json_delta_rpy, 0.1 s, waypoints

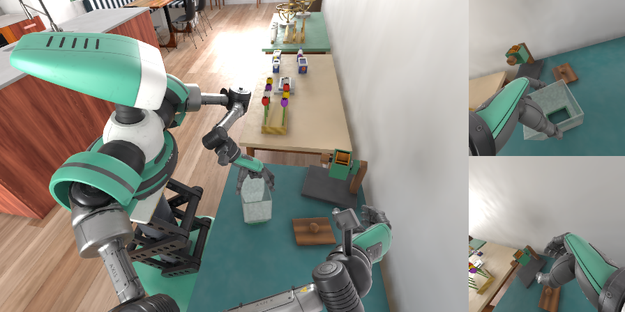R 641 -167 1047, -14 87 -47, 99 15 -1, 46, tips 15 16 125, 21 77 125, 4 77 125, -12 78 122, -28 80 109. L 407 1 886, 8 -28 -96, -97 -26 0, 96, tips 15 9 124, 24 -107 124, 6 -100 125, -10 -40 66, -22 -39 60. Base. Camera 466 -488 1512, -17 71 -69, 98 16 -8

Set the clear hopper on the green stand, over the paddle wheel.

{"right": {"position": {"x": -0.2, "y": 0.0, "z": -0.1}, "rotation": {"roll": 0.0, "pitch": 0.0, "yaw": -0.2}, "thumb": {"thumb_x": 0.0, "thumb_y": 0.2, "thumb_z": -0.7}, "index": {"index_x": -0.4, "index_y": 0.1, "index_z": 0.2}, "middle": {"middle_x": 0.0, "middle_y": -0.8, "middle_z": 0.0}, "ring": {"ring_x": 0.0, "ring_y": -0.1, "ring_z": 0.0}}, "left": {"position": {"x": 0.2, "y": -0.1, "z": -0.5}, "rotation": {"roll": -0.3, "pitch": 0.3, "yaw": 0.1}, "grip": 0.82, "thumb": {"thumb_x": 0.0, "thumb_y": -15.0, "thumb_z": 2.0}, "index": {"index_x": 0.0, "index_y": 4.0, "index_z": 2.0}, "middle": {"middle_x": 0.0, "middle_y": 2.0, "middle_z": 1.0}, "ring": {"ring_x": 0.0, "ring_y": 0.0, "ring_z": -1.0}, "little": {"little_x": 0.3, "little_y": -0.1, "little_z": -0.1}}, "base": {"forward": -0.2, "left": -0.3, "turn_left": 0.0}}
